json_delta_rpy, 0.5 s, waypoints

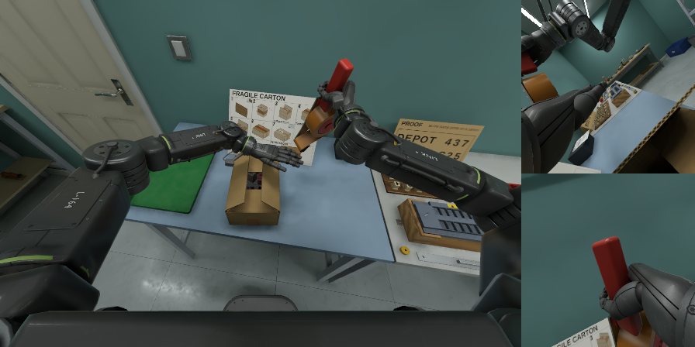R 597 -161 1288, 80 56 -23, 60 -72 35, 0, tips 13 35 102, 18 42 104, 3 36 101, -10 42 99, -23 45 90. L 520 -58 1041, -12 -46 -88, 22 85 -47, 24, tips 47 -87 63, 22 -120 81, 4 -128 88, -14 -122 82, -33 -103 72. Base. Head 0 52. Camera 130 0 1529, 61 0 -79, 0 -100 0

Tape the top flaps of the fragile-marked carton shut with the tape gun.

{"right": {"position": {"x": -0.8, "y": -0.8, "z": 0.3}, "rotation": {"roll": -0.2, "pitch": 0.0, "yaw": 0.0}, "thumb": {"thumb_x": 2.0, "thumb_y": 29.0, "thumb_z": -16.0}, "index": {"index_x": -2.0, "index_y": -21.0, "index_z": -12.0}, "middle": {"middle_x": 1.2, "middle_y": -2.0, "middle_z": -1.5}, "ring": {"ring_x": 0.1, "ring_y": -0.5, "ring_z": -0.2}, "little": {"little_x": 4.0, "little_y": -3.0, "little_z": -1.0}}, "left": {"position": {"x": -0.1, "y": -1.2, "z": 0.4}, "grip": 0.31, "thumb": {"thumb_x": 0.0, "thumb_y": 0.1, "thumb_z": 0.3}, "index": {"index_x": -0.1, "index_y": 0.0, "index_z": 0.0}, "middle": {"middle_x": 0.0, "middle_y": -2.9, "middle_z": -4.0}, "ring": {"ring_x": -0.2, "ring_y": -0.1, "ring_z": 0.3}, "little": {"little_x": 0.3, "little_y": -0.3, "little_z": -0.2}}, "base": {"forward": -18.9, "left": -99.3, "turn_left": 17.1}, "head": {"pan": 0.1, "tilt": 0.0}}
